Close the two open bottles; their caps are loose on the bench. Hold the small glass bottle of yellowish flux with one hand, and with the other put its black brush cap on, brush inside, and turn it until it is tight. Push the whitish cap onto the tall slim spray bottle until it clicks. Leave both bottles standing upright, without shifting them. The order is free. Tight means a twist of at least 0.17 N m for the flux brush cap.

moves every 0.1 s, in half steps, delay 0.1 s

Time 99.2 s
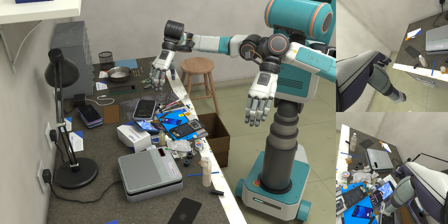C533 R491663554500600500449500414093t515490622i521603619m504605623r487605619l472601598e513655646 L564651475500600500551500586093t515510622i521397619m504395623r487394619l472398598e653630477

hold
Rm500499500
Ri498500500m500485501r500493502l500498501
Ri496500500m500461494r500464501l501481507
Ri495500500m501443477r501442485l504457503
Rm502450466r503440464l509440482
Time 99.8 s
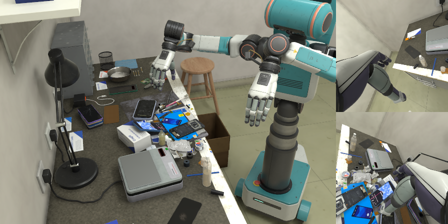C533 R491663554500600500449500414085t515490622i518603619m504576621r487581623l472589604e513655646 L564651475500600500551500586093t515510622i521397619m504395623r487394619l472398598e653630477

Rm502472471r504463462l509453467
Rr503485473
Rm501497494r501497492l502495488
Rm500499498r500499494l502498494
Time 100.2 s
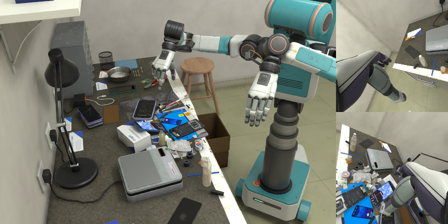C533 R491663554500600500449500414065t515490622i516603619m506537588r491532582l481533575e513655646 L564651475500600500551500586093t515510622i521397619m504395623r487394619l472398598e653630477

R508506489500496500500t500504500i500497501 L517504493504498507500t500496500i500503501m500504500r500504500l500502501
R517518472500492500500t500508500i499494502l501499497 L541510484511498519500t500493500i500506502m500507500r500507500l500505503
R528526455500488500500t500510500i499491503r500500499 L563516474514496529500t500490500i500509503m500510500r500510500l500507504
R535532444500484500500t500510500i499490503 L570520470516494532500t500490500i500510503m500511500r500510500l500507503
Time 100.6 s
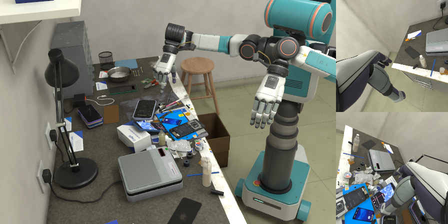C533 R493666550500600500452500412057t515496622i515599620m506536587r491531578l481532571e512652647 L569652473490599505550501587089t515504622i521401620m504400623r488400620l472402600e660633475

R539542437498482501500t500510500i500490502 L570522470517496531500t500489500i500510502m500511500r500510500l501507503
R542546431498480501500t500511500i500490502 L572522469517496531500t500489500i500511501m500511500r500511500l501507503e617550504
R543546428498480501500t500510500i500489501 L569520471517496531500t500490500i500511501m500511500r500511500l500506502
R544546427497482499500t500507500i500489501 L563518474514496529500t500493500i500505500m500505500r500504500l500507502
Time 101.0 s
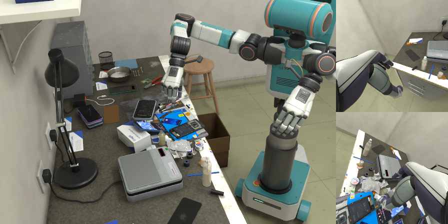C533 R501675536499600501466501406038t515509622i515586623m506536587r491531578l481532571e513632642 L584657466466593516546502589061t515491622i521415623m504414623r488414620l472411604e685646473

R544546427497482499500t500506500i500494500 L543514483511496519500t500498500i500499500m500500499r500504500l500503501
R543546428497482499500t500505500i500497500 L518504492505498509500t500493499i500506500m500503499l500504501
R543548428497482499500t500505500i500501500 Lt500505500i500501500m500502500r500501500l500497499
R544548427497482499500t500499500 Lt500502500i500502500r500501500l500499500
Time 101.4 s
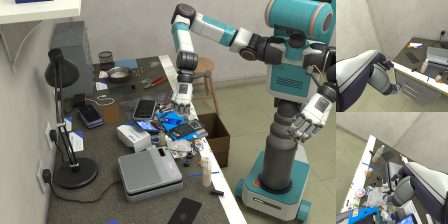C533 R511686520500600501479501402025t515517622i515578623m506536587r491531578l481532571e512617625 L591659463454586521545502590049t515484622i521420623m504419622r488419620l472417606e700652476

R543546426497484499500t500500499i500500499 Lt499500500i500498500l500501500
R544546427500484500500t500501500i500501500 Lt501481497i500508500m500505500l500504501
R542546431498484501500t500503500i500499500 Lt500499500i500499500m500501500l500499500
R539546435497486499500t500499500 Lt501495499i500501500m500502500l501500500
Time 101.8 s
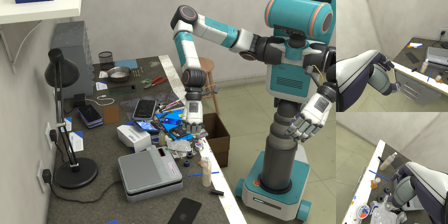C533 R520697504500600501491501400025t515518622i515579623m506536587r491531578l481532571e512613604 L591659463455587521544502590040t515478621i521423623m504422623r488419620l472417606e700652476

R529548450497490499500t501511498i501486499m500499498r500499498l501500499 Lt500508501i500496500m500498500l500501500
R517550472498494501500t500501500i500503500m500500499r500500499l501500500 Lm500498500
R508536489498496501500i500503500 Li500499500
R501516497t499500500i500499499m500500501
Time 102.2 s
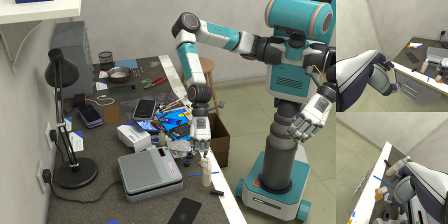C533 R526708495500600501498501400018t516523621i516575623m506536586r491531578l482532570e513616588 L591659463455587521544502590049t515484622i521420623m504420623r488419620l472418606e700652476

Rt500499500i500498499m500500501
Rt500499500i499499500
hold
hold
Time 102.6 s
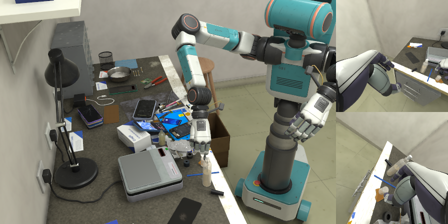C533 R525709495499600500499500400020t515521622i515575623m506536587r491531578l482532570e513617587 L591659463455587521545502590050t515485622i521420623m504420623r488419620l472418606e700652476

hold
R500496500
hold
hold
R501502502
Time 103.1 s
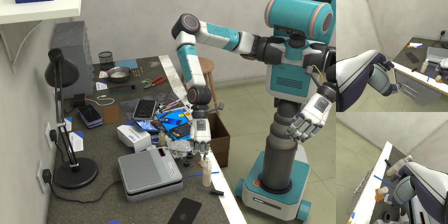C533 R525708494499600500499500400020t515520622i515575623m506536587r491531578l482532570e513617587 L591659463455587521545502590050t515485622i521420623m504420623r488419620l472418606e700652476

R499522503
R498542501
R497544499
R499532498
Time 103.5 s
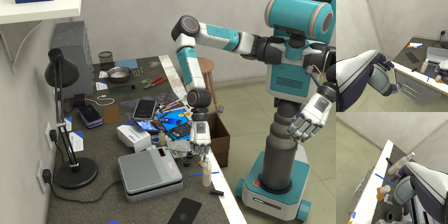C533 R525713495500600500498500400020t515520622i515575623m506536587r491531578l482532570e512619586 L591659463455587521545502590050t515485622i521420623m504420623r488419620l472418606e700652476

R500516500
hold
hold
Rt500501500i500495500
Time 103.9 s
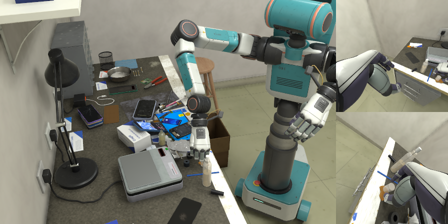C533 R525718494500600500499500400020t515520622i515575623m506536587r491531578l482532570e512623584 L591659463455587521545502590050t515485622i521420623m504420623r488419620l472418606e700652476

Rt500504500i500492499
Ri500492499
Rt500504500i501494499
Rt500504500i500499500
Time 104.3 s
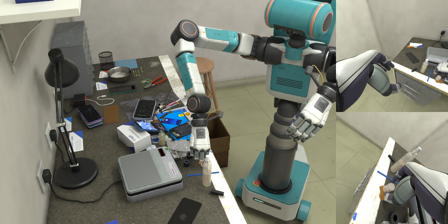C533 R525718494499600500499500400013t515524622i515567622m506536587r491531578l482532570e512623584 L591659463455587521545502590050t515485622i521420623m504420623r488419620l472418606e700652476

Rt500504500i500501500
Rt500504500
Rt500504500
Rt500504500
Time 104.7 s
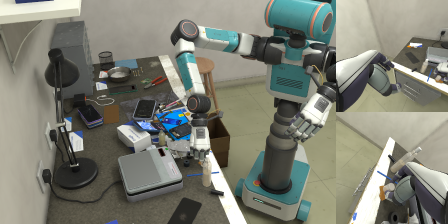C533 R525718494499600500499500400008t515528622i515566622m506536587r491531578l482532570e512623584 L591659463455587521545502590050t515485622i521420623m504420623r488419620l472418606e700652476

Rt500504500i500502501
Rt500504500
Rt500504500i500499500
Rt499504500i500495499
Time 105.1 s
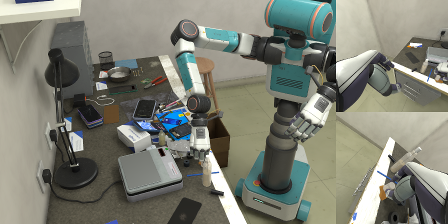C533 R525718494499600500499500400005t515533622i515569623m506536587r491531578l482532570e512623584 L591659463455587521545502590050t515485622i521420623m504420623r488419620l472418606e700652476

Rt499500500i500498500
Rt501505498i501495499m500500499r500500499l501500500
Rt502510496i501491498m500498496r500499496l501500497
R501500502t502512496i502488498l502499496
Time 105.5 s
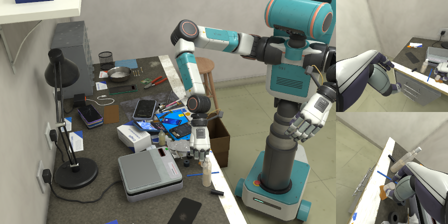C533 R525718494499600500499500400003t515534622i515567623m506536586r491531578l482532570e512623584 L591659463455587521545502590050t515485622i521420623m504420623r488419620l472418606e700652476

Rt501511496m500498496r500499496
Rm500498496r500499496l502500496
Ri501489498m500498496r500499496l501499496
Rm500499496r500499496l501499496
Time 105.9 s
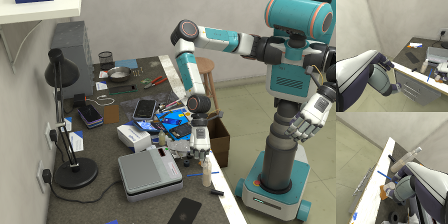C533 R525718495499600500499500400000t515534622i516566623m506533581r492530573l483531564e512623584 L591659463455587521545502590050t515485622i521420623m504420623r488419620l472418606e700652476

R500496500t502511496m501499496r500499496l501499496
R500484500m501499496r500499496e499496507
R500468500m500499496r500499496l501500498e503484510
R501452497m500499496r500499496l500501498
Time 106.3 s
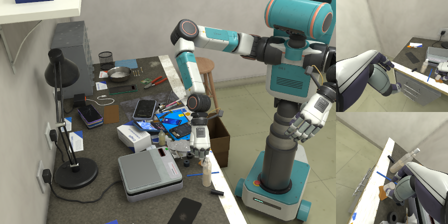C533 R525716494499600500498500400000t515534622i515566623m507532576r492529569l484530560e512622585 L591659463455587521545502590050t515485622i521420623m504420623r488419620l472418606e700652476

R501438490
R504430477498500501500m500500497r500500497l500501499e502486512
R504424466e499496507
R502422458498500501500
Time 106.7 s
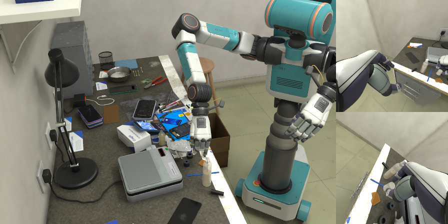C533 R525702491499600499498499400000t516534622i515566623m507532572r492528566l483531557e513617588 L591659463455587521545502590050t515485622i521420623m504420623r488419620l472418606e700652476

R503420452m500501498r500501497
R504426450497500504500
R500432447 L498500501
R500446447497500502500
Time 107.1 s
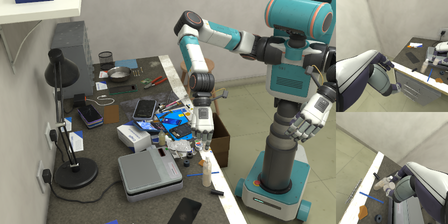C533 R526685480497600498499498400000t516534622i515566623m507533570r492529564l483531557e516613584 L591659463455587521544502590050t515485622i521420623m504420623r488419620l472418606e700652476

R503466452
R503496469498500501500e503516473
R499518487e491528489
R498518497498500501500
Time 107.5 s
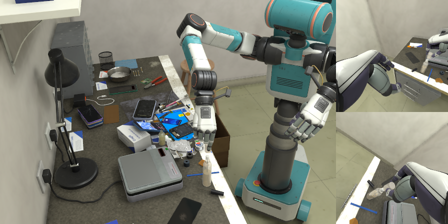C533 R526681471497600497499497400000t516534622i515566623m507533570r492529564l483531557e518614577 L591659463455587521544502590050t515485622i521420623m504420623r488419620l472418606e700652476

R500506500 L501498502
hold
hold
R497510499
